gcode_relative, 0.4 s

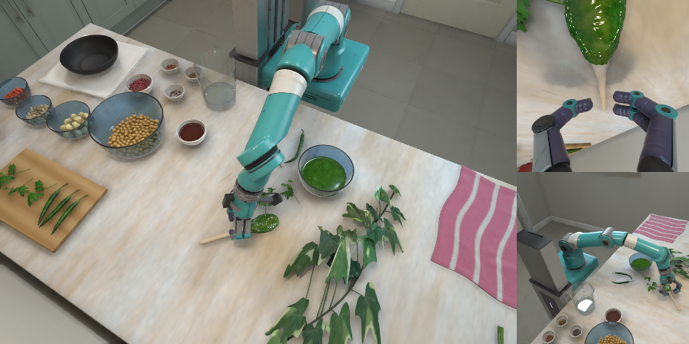R 98 -619 33, -14 -35 -92, 71 -69 16, 23, tips 0 -19 108, 10 18 109, -10 18 109. Camera 283 -821 718, -26 45 -85, 88 48 -1

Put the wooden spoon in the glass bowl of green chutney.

G91 G1 X-6.0 Y-10.7 Z-22.9 A0.0 B0.0 C0.0 S23.2
